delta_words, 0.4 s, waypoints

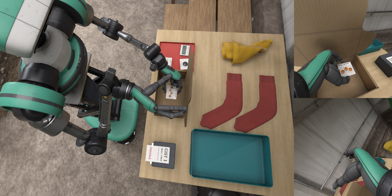R 39 531 180, 94 7 33, 33 1 -94, 96, tips 15 -12 123, 21 106 124, 4 106 125, -13 107 122, -28 104 102. L 43 857 298, -7 81 -59, -99 0 12, 33, tips 15 -13 124, 15 -78 125, 6 -45 63, -10 -42 56, -22 -42 51. Base. Camera 996, -9 95 30, 100 10 0

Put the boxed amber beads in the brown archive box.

R right 0 tipaway 0 L left 1 down 5 near 28 tipright 1 close 15t501485498i502515498r500501501l500500500
